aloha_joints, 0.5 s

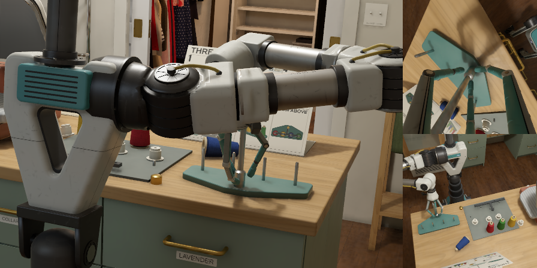R joints 119 71 -105 138 -100 84 136, 414 -239 946, 37 -5 -93, -34 92 -19, 32, tips 0 -23 199, 20 9 199, -19 14 199. Torso joints 295. Base. Camera -1018 -604 1414, 92 30 -25, 32 -94 6
[2.079, 1.240, -1.838, 2.416, -1.754, 1.462, 2.366, 0.18, 0.000, -0.023, 0.199, 0.020, 0.009, 0.199, -0.019, 0.014, 0.199, 0.295, 0.000, 0.000, 0.000]

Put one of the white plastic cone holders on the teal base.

[2.114, 1.239, -1.805, 2.406, -1.695, 1.496, 2.349, 0.27, 0.000, -0.030, 0.199, 0.026, 0.015, 0.199, -0.027, 0.016, 0.199, 0.295, 0.000, 0.000, 0.000]
